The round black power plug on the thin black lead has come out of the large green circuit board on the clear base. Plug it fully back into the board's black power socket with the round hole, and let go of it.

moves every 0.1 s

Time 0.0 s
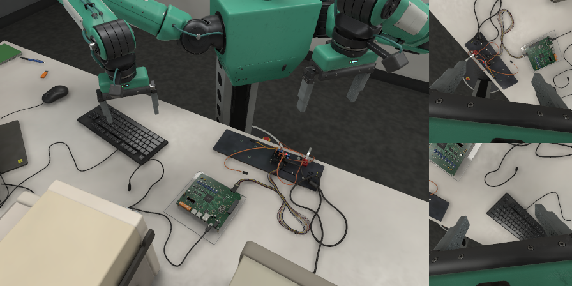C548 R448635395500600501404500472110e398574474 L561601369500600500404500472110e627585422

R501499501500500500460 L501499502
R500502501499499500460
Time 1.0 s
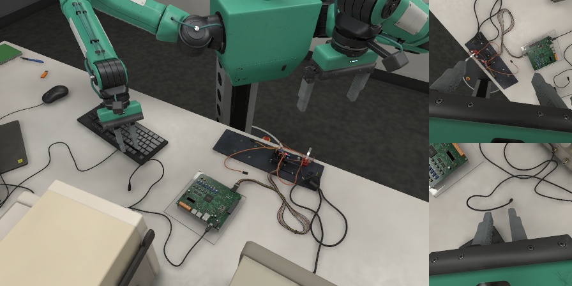C548 R439667392513590459414490450027e394584492 L561601369500600500404500472110e627585422

R487550496478487497500
R488543497481489497500
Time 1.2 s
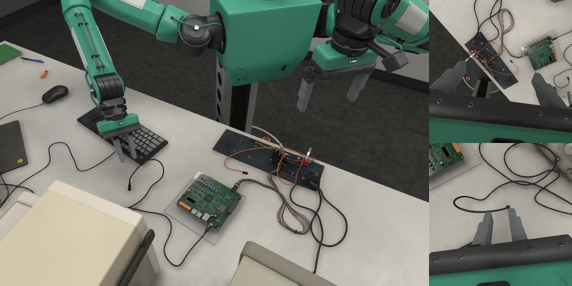C548 R437678391520582447419483444027e394586495 L561601369500600500404500472110e627585422

R490535498484491498500
R493525500488493499500
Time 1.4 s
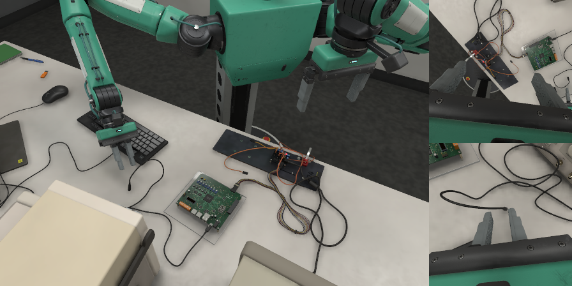C548 R435685390525575439422478441027e393589494 L561601369500600500404500472110e627585422

R496516501493495499500
R498508501496498499500
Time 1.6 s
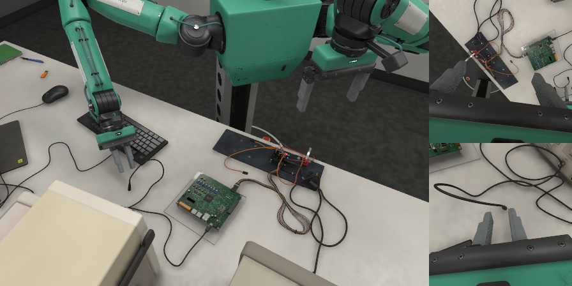C548 R434688391528573437424476439027e392590493 L561601369500600500404500472110e627585422

L501499501
hold
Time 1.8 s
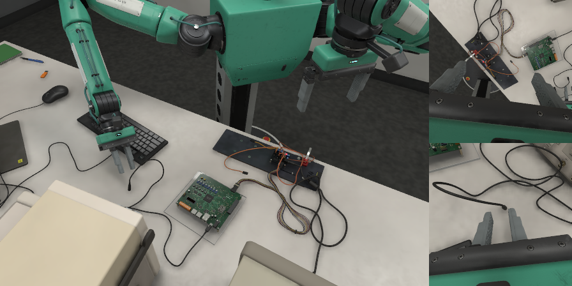C548 R434689391528572436424476440027e392592494 L561601369500600500404500472110e627585422

hold
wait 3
R501498502
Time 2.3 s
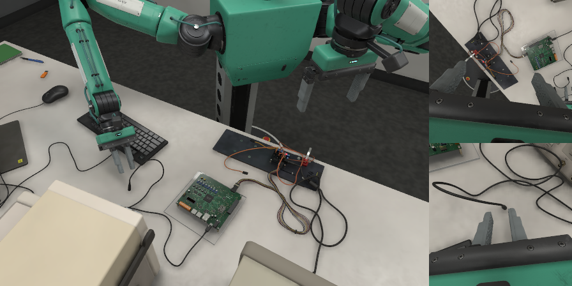C548 R434689391528572436424476440027e392591494 L561601369500600500404500472110e627585422

hold
hold
R501499500
